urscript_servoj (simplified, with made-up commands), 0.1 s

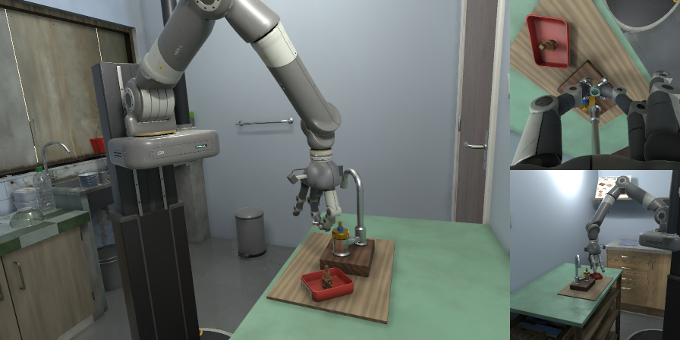R joints -3 54 42 113 -69 43 -89, 437 298 147, -3 1 -100, -94 34 3, 16, tips 0 -21 175, 30 103 173, 0 18 178, -30 98 174. Torso joints 892. Base. Camera 980 -363 473, -77 61 -20, 63 77 -8
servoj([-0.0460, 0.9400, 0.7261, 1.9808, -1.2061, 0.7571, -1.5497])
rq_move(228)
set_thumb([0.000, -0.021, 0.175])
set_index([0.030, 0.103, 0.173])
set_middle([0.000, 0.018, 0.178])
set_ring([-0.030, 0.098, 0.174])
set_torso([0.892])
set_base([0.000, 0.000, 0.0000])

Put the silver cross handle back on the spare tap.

servoj([-0.0317, 0.9391, 0.7984, 1.9034, -1.1800, 0.8757, -1.6493])
rq_move(253)
set_thumb([0.000, -0.008, 0.170])
set_index([0.030, 0.108, 0.170])
set_middle([0.000, -0.003, 0.168])
set_ring([-0.030, 0.095, 0.176])
set_torso([0.893])
set_base([0.000, 0.000, -0.0004])
